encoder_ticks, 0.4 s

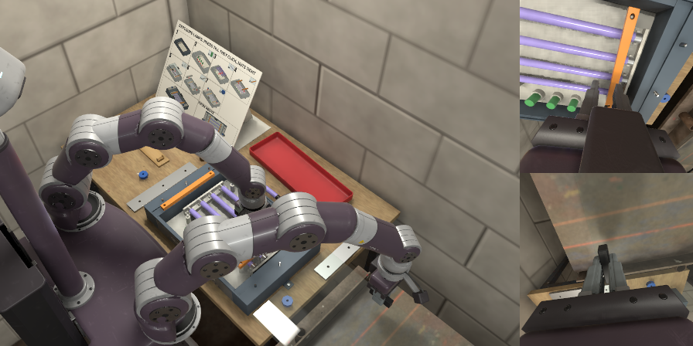R joints 32 41 25 63 0 52 -122, 481 -449 122, -2 1 -100, -100 -1 2, 14. L joints -40 35 27 83 0 35 41, 394 -92 88, 0 0 -100, 1 -100 0, 27. Torso joints 773. Base. Camera -128 -682 1241, 45 48 -75, 73 -68 -1
2407,2518,2331,2765,2047,2636,656,14,1593,2446,2352,2995,2048,2441,2512,27,773,0,0,2048

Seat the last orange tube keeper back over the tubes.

2404,2525,2325,2758,2039,2653,664,7,1730,2295,2425,3175,2048,2343,2376,27,773,0,0,2048
